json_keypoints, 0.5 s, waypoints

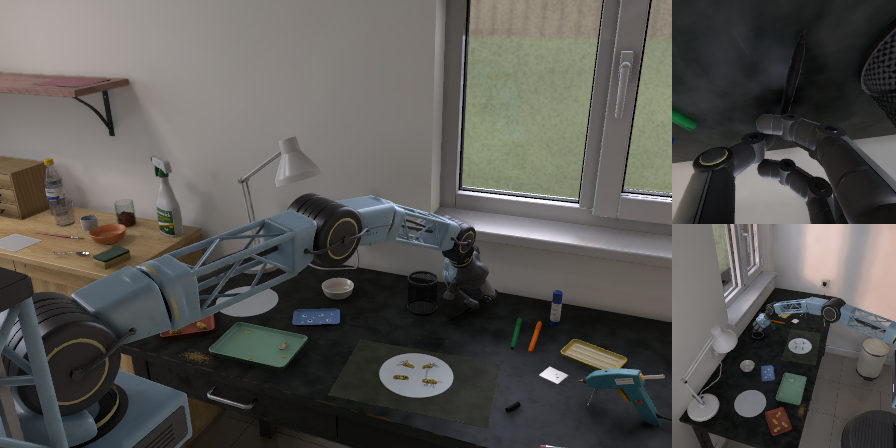R 1106 -290 39, 54 -7 -84, 23 97 6, 24, tips 0 -25 176, 30 -21 156, 0 23 178, -30 -21 155. Camera -378 -690 865, 81 45 -37, 48 -88 -3
{"arm": {"points": [1041.4, -280.9, 139.5, 1100.9, -311.1, 37.4, 1111.1, -268.4, 40.1], "thumb": [0.0, -24.7, 176.1], "index": [30.3, -21.1, 155.5], "middle": [0.0, 22.6, 178.0], "ring": [-30.3, -21.2, 155.4]}}

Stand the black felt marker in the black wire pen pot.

{"arm": {"points": [1041.7, -280.7, 137.2, 1101.3, -311.0, 35.1, 1111.4, -268.3, 37.8], "thumb": [0.0, -23.6, 175.3], "index": [30.3, -23.2, 150.9], "middle": [0.0, 22.6, 177.6], "ring": [-30.3, -23.3, 150.8]}}
